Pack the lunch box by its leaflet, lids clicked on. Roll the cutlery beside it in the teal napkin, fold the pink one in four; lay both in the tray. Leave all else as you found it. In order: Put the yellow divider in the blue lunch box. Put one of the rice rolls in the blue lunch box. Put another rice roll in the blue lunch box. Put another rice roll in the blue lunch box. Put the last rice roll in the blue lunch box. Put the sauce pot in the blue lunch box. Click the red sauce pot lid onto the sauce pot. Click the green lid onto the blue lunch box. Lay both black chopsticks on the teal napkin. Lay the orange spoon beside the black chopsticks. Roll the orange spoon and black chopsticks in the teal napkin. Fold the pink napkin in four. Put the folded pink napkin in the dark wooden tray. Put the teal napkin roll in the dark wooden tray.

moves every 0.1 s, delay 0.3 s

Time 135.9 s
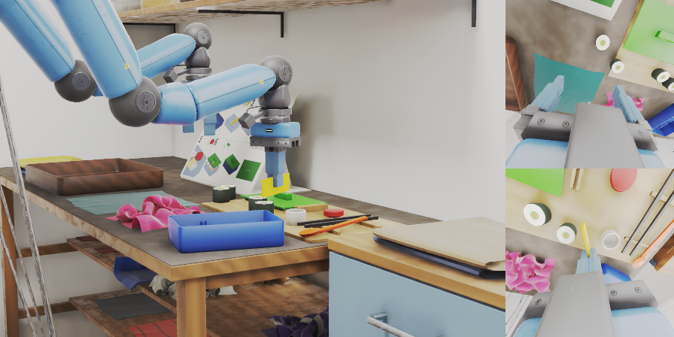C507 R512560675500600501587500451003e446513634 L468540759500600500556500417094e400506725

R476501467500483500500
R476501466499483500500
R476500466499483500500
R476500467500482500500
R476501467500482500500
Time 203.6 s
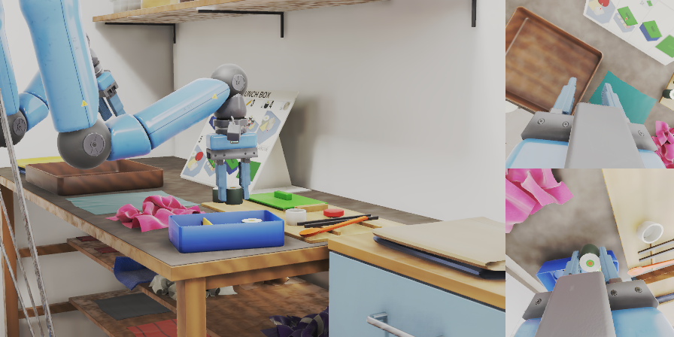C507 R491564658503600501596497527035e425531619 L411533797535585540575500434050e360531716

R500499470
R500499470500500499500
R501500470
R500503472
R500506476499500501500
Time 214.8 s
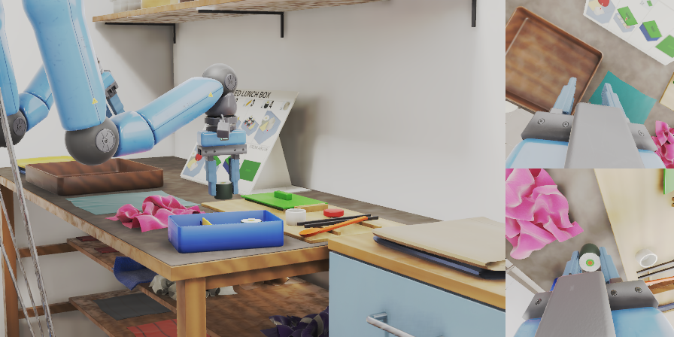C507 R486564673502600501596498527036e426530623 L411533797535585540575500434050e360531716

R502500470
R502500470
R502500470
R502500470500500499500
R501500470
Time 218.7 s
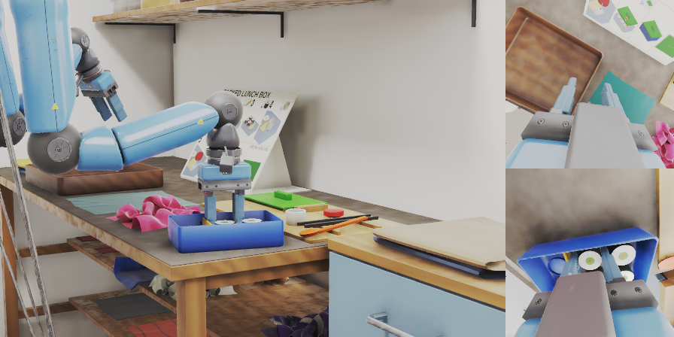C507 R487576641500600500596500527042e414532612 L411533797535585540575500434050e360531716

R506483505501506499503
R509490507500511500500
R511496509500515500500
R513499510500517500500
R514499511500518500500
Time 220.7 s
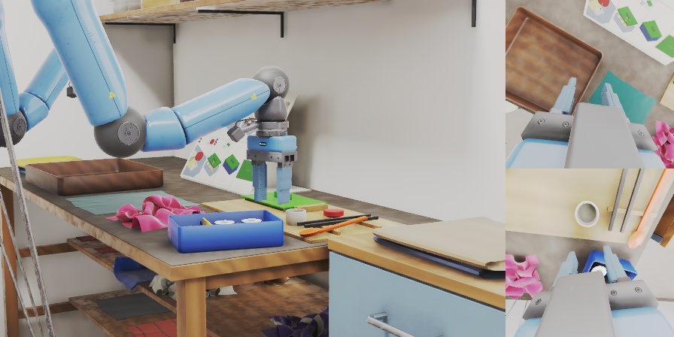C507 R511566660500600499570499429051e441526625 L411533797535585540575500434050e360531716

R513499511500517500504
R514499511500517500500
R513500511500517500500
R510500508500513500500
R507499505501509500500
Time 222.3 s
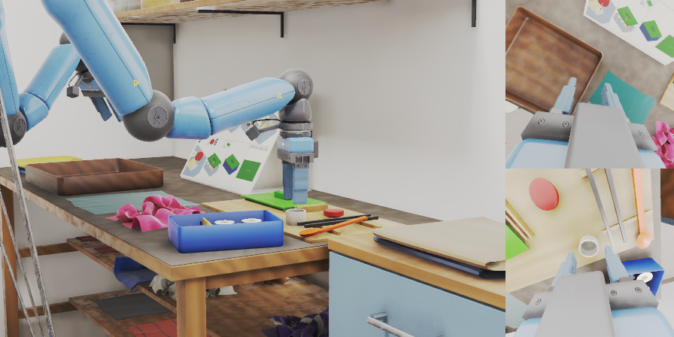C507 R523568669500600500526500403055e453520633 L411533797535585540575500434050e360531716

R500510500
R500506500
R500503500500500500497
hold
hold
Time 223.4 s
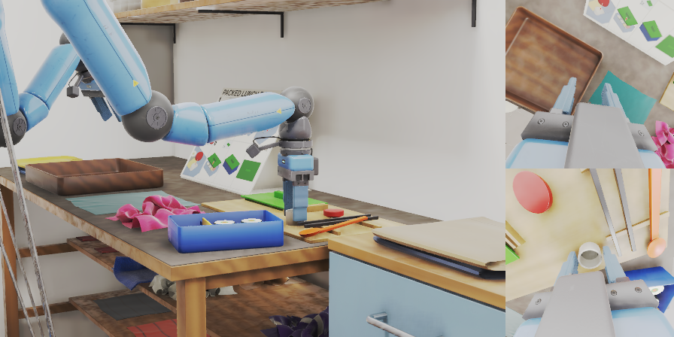C507 R523576670500600500526500403049e452520633 L411533797535585540575500434050e360531716

hold
R500500500500500500497
hold
R499500500500500500497
hold
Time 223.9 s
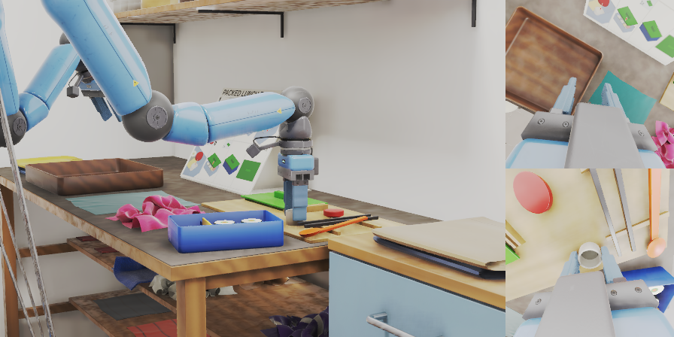C507 R523576670500600500526500403043e452520633 L411533797535585540575500434050e360531716

R500500500
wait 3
R500494500
R500486500
R500479500
R498475499
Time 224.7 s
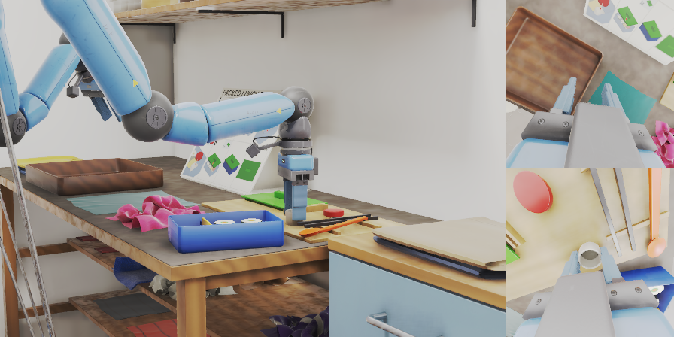C507 R523576670500600500526500403040e452520633 L411533797535585540575500434050e360531716

R492477493
R484483487
R477491481500500499500
R472497478
R470500476501500499500
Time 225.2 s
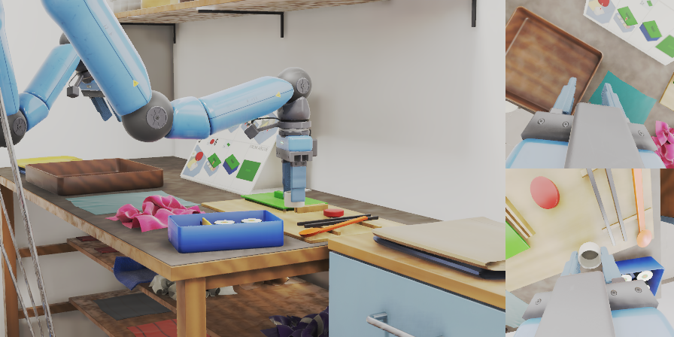C507 R522565669500600500526500403040e452521632 L411533797535585540575500434050e360531716

R470501476
R470501476
R470500476500500499500
R471500476
R471500476
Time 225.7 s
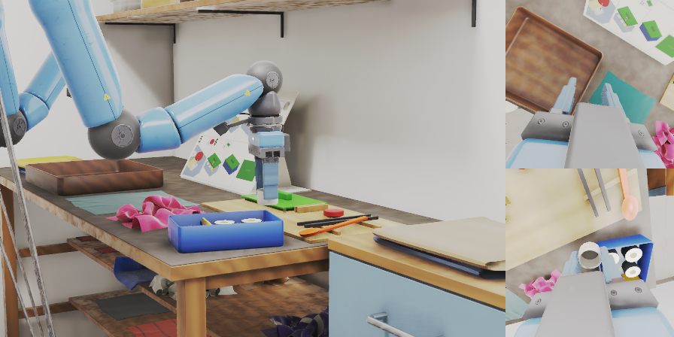C507 R507563657502600501526501403040e437528623 L411532796535585540575500434050e360531716

R470500476500500499500
R470500476
R470500476
R470501476500500500500
R471502477500500499500
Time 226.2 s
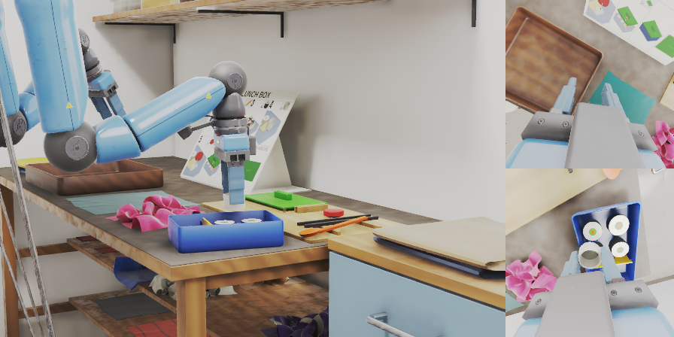C507 R490563644504600502526500403040e418532614 L411533797535585540575500434050e360531716

R473503478
R481507486499500502500
R491511494498500504500
R498511498498500504500
R500507500499500503500
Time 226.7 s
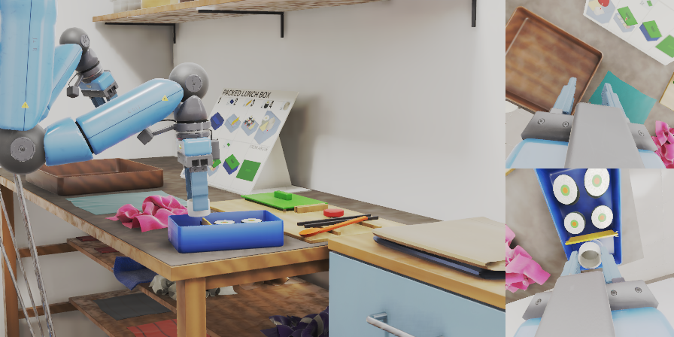C507 R473564630505600502526500403040e397531607 L411532796535585540575500434050e360531716

R500503500
hold
hold
R500500500
hold
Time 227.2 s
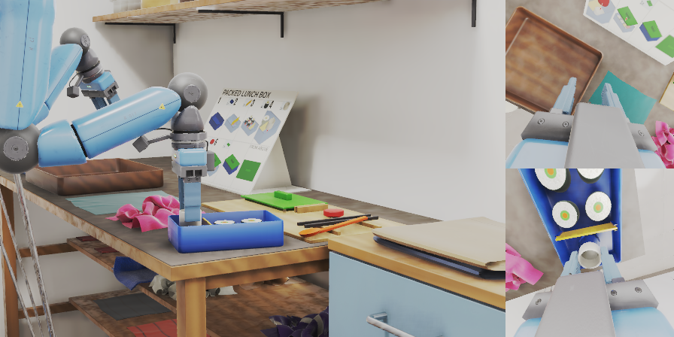C507 R471568629500600500526500403040e398531607 L411533797535585540575500434050e360531716

R500503500
R500507500
R500511500
R500513500
R500512500
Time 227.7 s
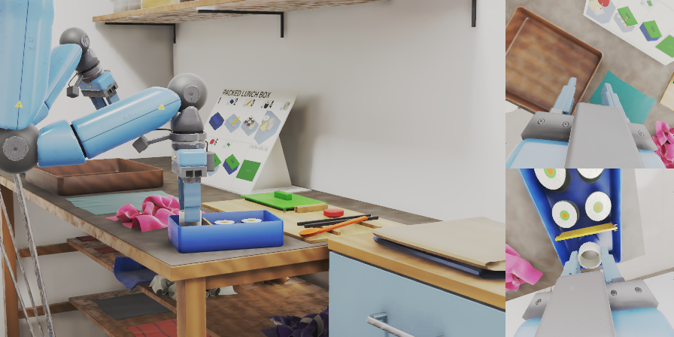C507 R471569629500600500526500403040e397531607 L411533797535585540575500434050e360531716

R499510500
R500507500
R500506500
R500504500
R500503500
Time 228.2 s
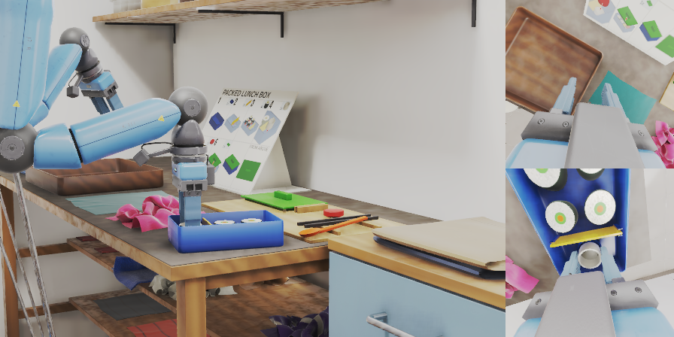C507 R471575629500600500526500403040e396531606 L411533796535585540575500434050e360531716

hold
hold
R500501500500500500511
R500500500
hold
hold
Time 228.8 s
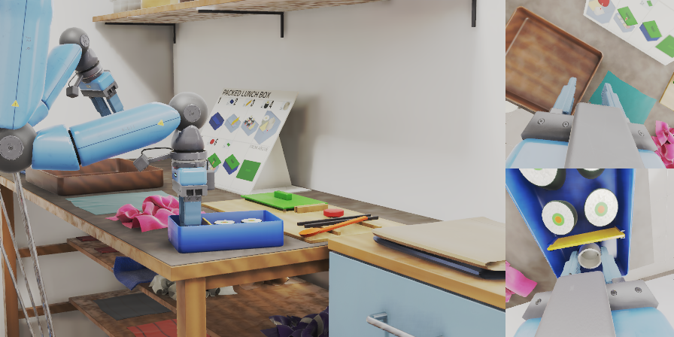C507 R471577629500600500526500403040e396531606 L410532797535585540575500434050e360531716

hold
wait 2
R500494500
R500487500
R500481500501500499500
R502478501501500498500
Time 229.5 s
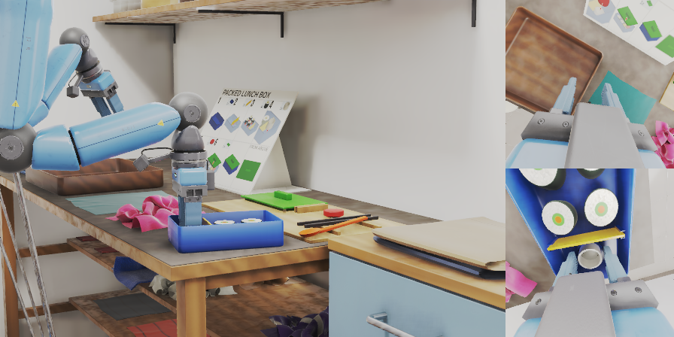C507 R471577629500600500526500403051e396531606 L411532797535585540575500434050e360531716

R510480508
R519485516
R528492523
R534497528
R536499531
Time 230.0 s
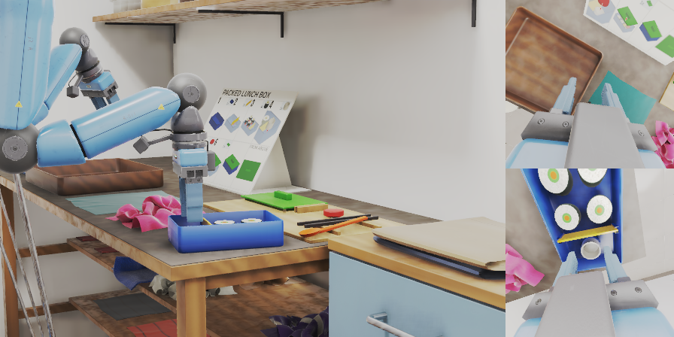C507 R473567631502600501526500403051e399531607 L410532796535585540575500434050e360531716

R536499531500500500503
R535499530
R535499530500500500500
R536499530
R536499530
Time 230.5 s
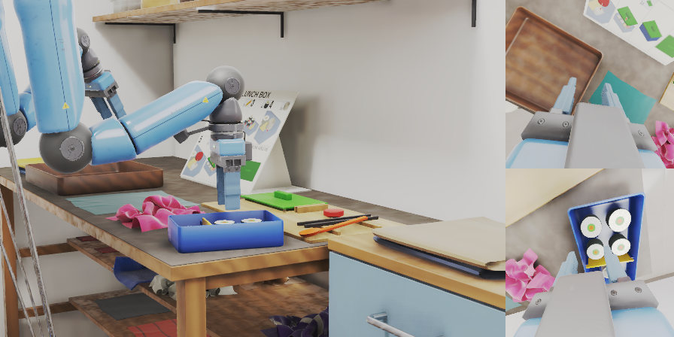C507 R491565646502600500526500403051e421532615 L411533797535585540575500434050e360531716

R536499530
R536499530500500500500
R535499530
R535499531501500500500
R536499530501500500500
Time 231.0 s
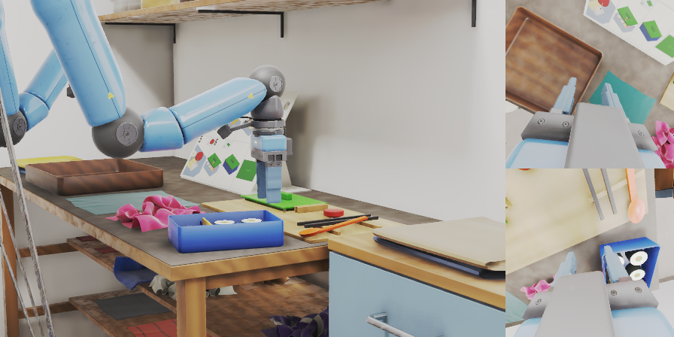C507 R513565664501600500526499403054e446524629 L411533797535585540575500434050e360531716

R536499530
R535499530500500500500
R534499529
R527499523
R519499515
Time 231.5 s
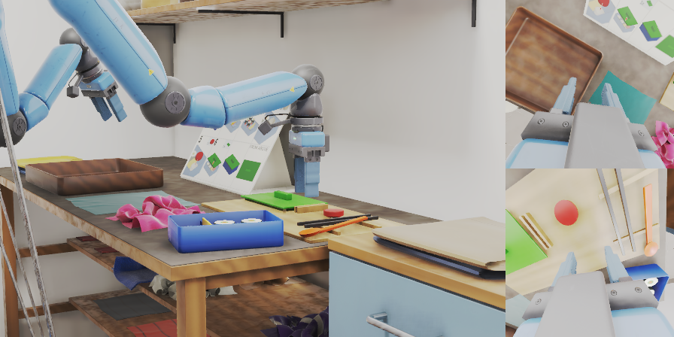C507 R531565679500600500526500403054e462512640 L411532797535585540575500434050e360531716

R510499508
hold
hold
hold
R500501500 L500500500
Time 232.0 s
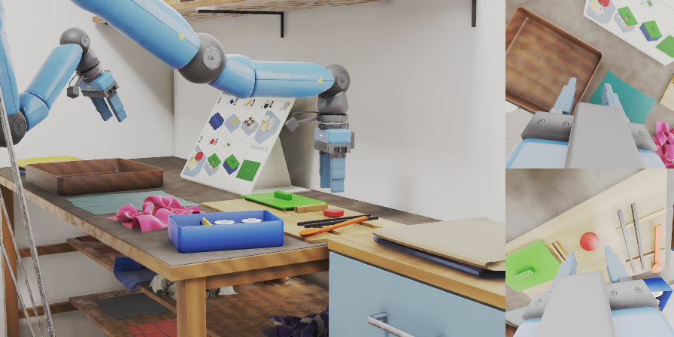C507 R544565690500600500526500403054e476493650 L411533797535585540575500434050e360531716

R500505500e501504500 L500505500e500505500
R500512500e501512500 L500513500e500513500
R500519499e500519500 L500519500e500519500
R500520500e500520500 L500520500e500520500
R500517500e500519500 L500516500e501519501
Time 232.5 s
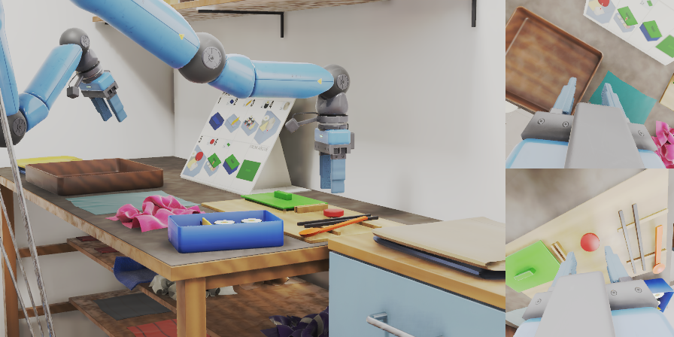C507 R544566690500600500526500403054e476494650 L411533797535585540575500434050e360531716

R500509500e500512500 L500509500e501512502
hold
hold
L499500499
hold
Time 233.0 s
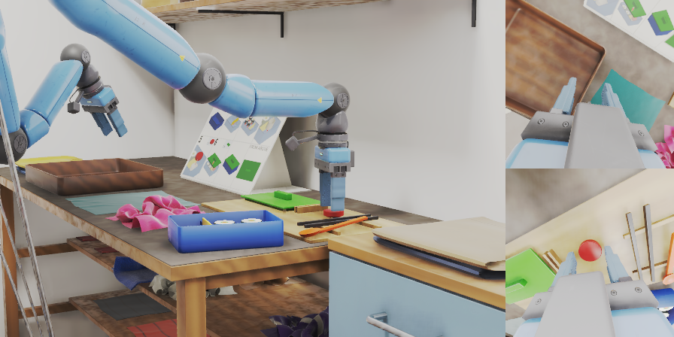C507 R544575690500600500526500403054e476504650 L411543797535585540575500434050e360541716

hold
R500501500
R500503500500500500497
R500504500
R501505499
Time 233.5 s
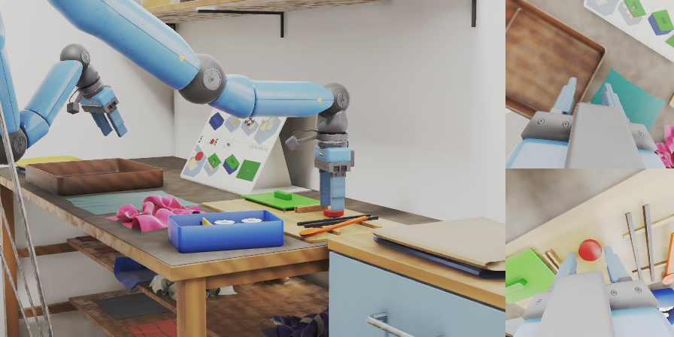C507 R544575690500600500526500403054e476503650 L411543796535585540575500434050e360541716

R501506499
R500504500
R500503500
R500501500
hold
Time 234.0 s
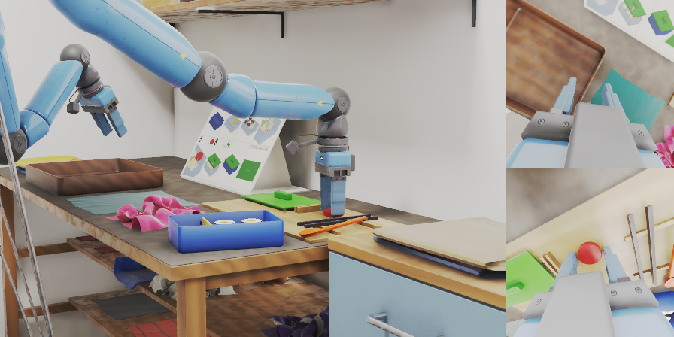C507 R544577690500600500526500403051e477502650 L411543796535585540575500434050e360541716

hold
R499500500500500500492
hold
hold
hold
R500499500500500500492
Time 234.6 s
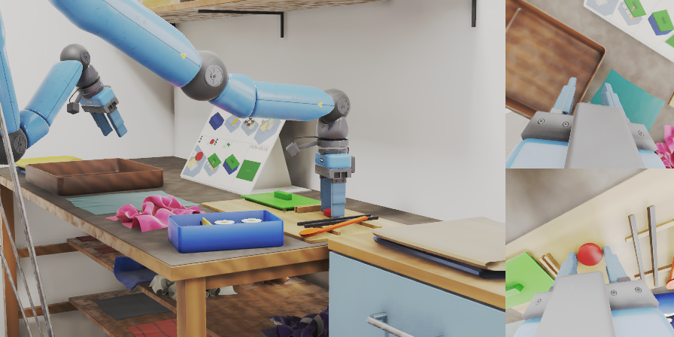C507 R544578690500600500526500403051e477502650 L411543796535585540575500434050e360541716

hold
R500500500500500500492
hold
hold
hold
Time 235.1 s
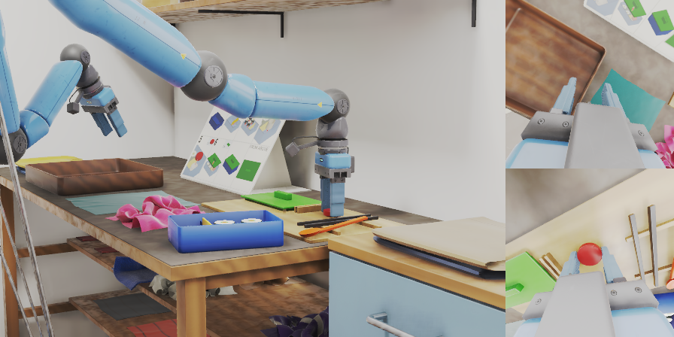C507 R544578690500600500526500403043e477502650 L411543796535585540575500434050e360541716

R500499499 L500499500
R500494499e501494500 L500494500e500494501
R500485500e501485500 L500485500e500486500
R500478500e500480500 L500479500e500480501
R499477500e500480500 L499477499e500479501
R499479499e500480500 L499479499e500480500
R500484500e501480500 L500484500e499481498
R500492500e501487500 L500493500e499490499
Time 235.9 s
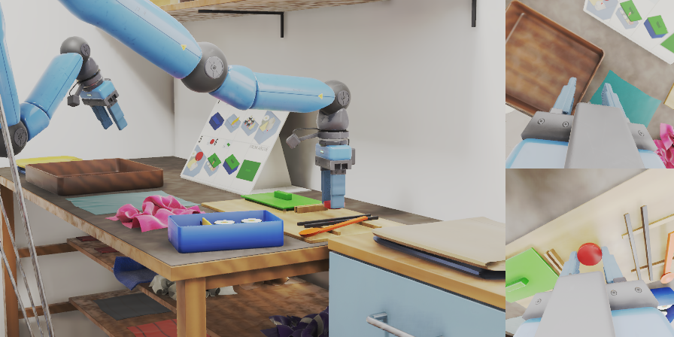C507 R545572690500600500526500403043e477497650 L411537797535585540575500434050e361535717

hold
hold
hold
hold
R492500493
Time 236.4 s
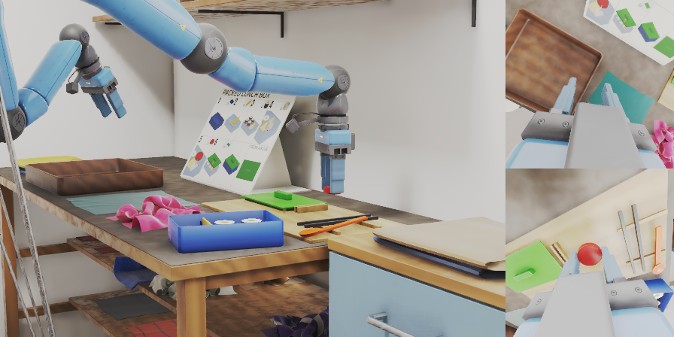C507 R544565690500600500526500403043e477489650 L410530796535585540575500434050e360528716

R483500485
R475500478
R469499474
R465499471
R465499471
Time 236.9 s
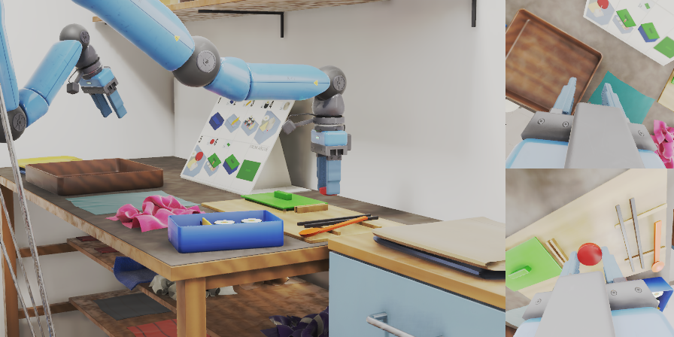C507 R540565686501600500526500403043e469502644 L411530797535585540575500434050e360528716

R465500471
R465500471500500500500
R465500470
R465500470
R466500471
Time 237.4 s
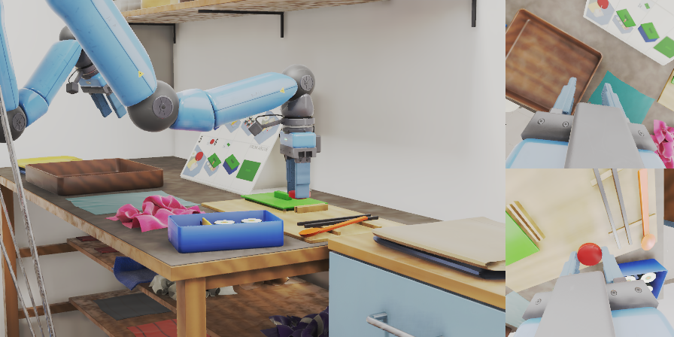C507 R523565672501600500526500403043e453517634 L410530796535585540575500434050e360528716

R466500471
R465500471
R465500472
R466500471
R466500471500500500500
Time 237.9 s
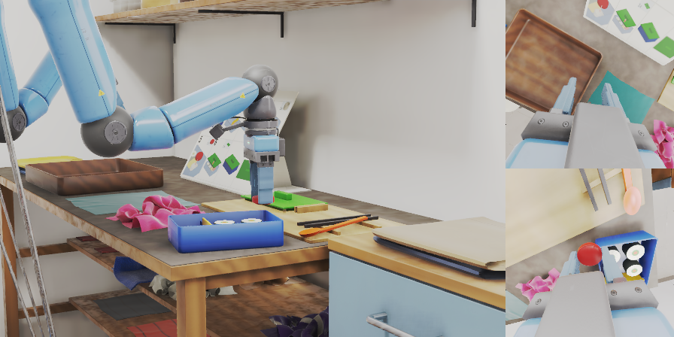C507 R504565656501600501526500403043e433527622 L411530796535585540575500434050e360528716

R466500471
R466500471
R467501472
R469503474
R479507483
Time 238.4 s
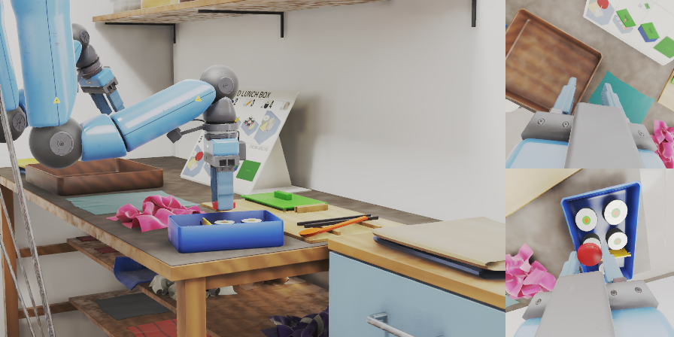C507 R484565640501600501526501403043e413530612 L411530796535585540575500434050e360528716

R492510493499500501500
R499510499
R501508500
R500504500
hold
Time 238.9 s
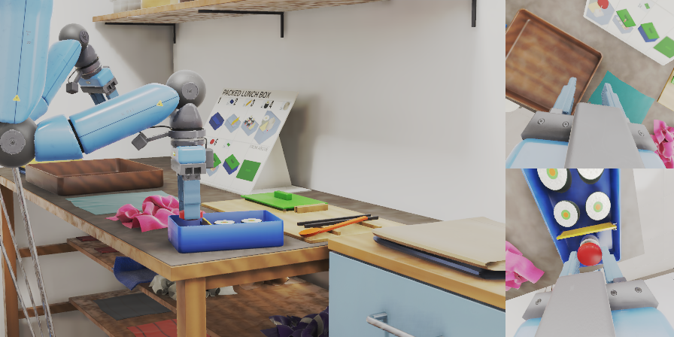C507 R471568629501600500526500403043e397528607 L410530796535585540575500434050e360528716

hold
hold
R500501500
R500502500
R500502500
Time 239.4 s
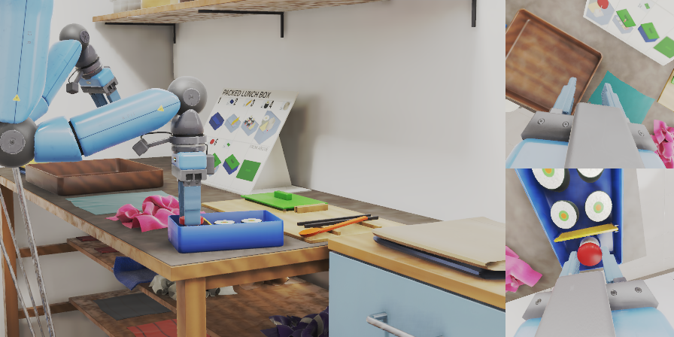C507 R471570629500600500526500403043e396528607 L410530796535585540575500434050e360528716

R500503500
R500504500
R500503500
R500503500
R500503500
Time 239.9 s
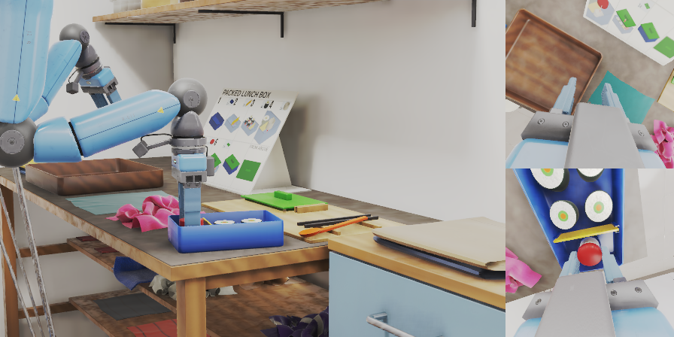C507 R471571629500600500526500403043e396528607 L411530796535585540575500434050e360528716

R500503500
hold
hold
R500502500
R500503500
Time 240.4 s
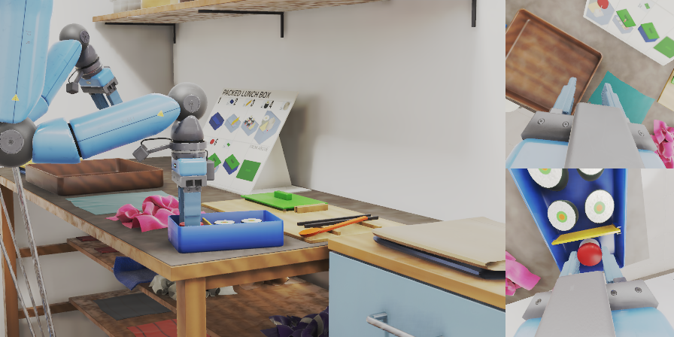C507 R471573629500600500526500403043e396528606 L410530796535585540575500434050e360528716

R500505500
R500506499
R500507499
R500508500
R500509500
R500510499
R500509499
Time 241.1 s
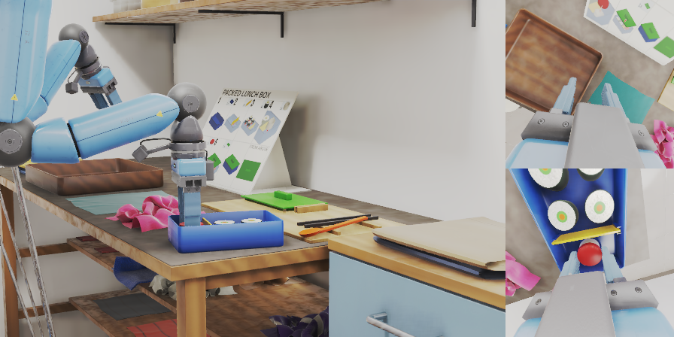C507 R471573629501600500526500403043e396528606 L410530796535585540575500434050e360528716

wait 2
R500507499
R500506499
R500504499
R500502500
R500500500
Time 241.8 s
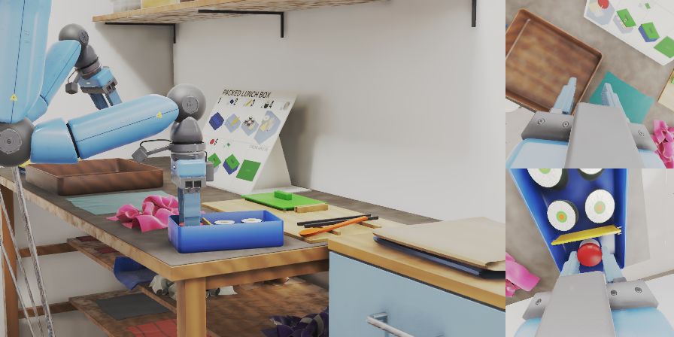C507 R471573629501600500526500403043e396528606 L410530796535585540575500434050e360528716

R500498499
R500497499
R500497500
hold
R500499500
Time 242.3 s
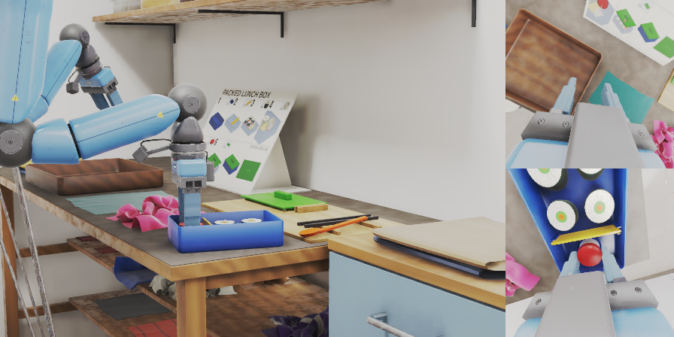C507 R471573629500600500526500403043e396528606 L411530796535585540575500434050e360528716

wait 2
R500501500
R500502500
R499503500
R499503500
hold
